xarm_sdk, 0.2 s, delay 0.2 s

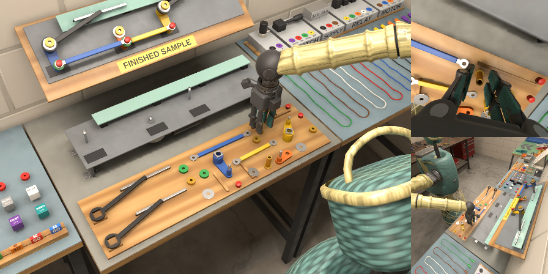R 657 -369 52, 0 0 -100, 0 -100 0, 32. Camera -17 416 1120, 51 -42 -75, -61 -79 3
arm.set_servo_cartesian([657.5, -368.8, 52.3, 179.8, 0.0, -0.3])
arm.set_gripper_position(245)

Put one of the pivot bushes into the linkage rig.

arm.set_servo_cartesian([657.3, -368.4, 50.3, 179.8, 0.0, -0.3])
arm.set_gripper_position(2)
